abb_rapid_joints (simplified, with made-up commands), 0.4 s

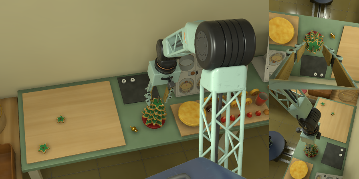R joints 3 31 112 0 37 -3, 719 -40 173, 0 0 -100, 1 100 0, 70. Torso joints 148. Base. Camera -92 374 1424, 57 -21 -80, -24 -97 8
MoveAbsJ [3.4,30.8,112.3,0.2,36.7,-3.3], v10, fine, tool0;
g_MoveTo 70.3;
Set_torso [147.7];
Set_base [0.0,0.0,0.0];

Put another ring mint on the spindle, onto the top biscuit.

MoveAbsJ [2.6,33.9,106.5,0.3,39.1,-2.5], v150, fine, tool0;
Set_base [-0.2,0.0,0.0];
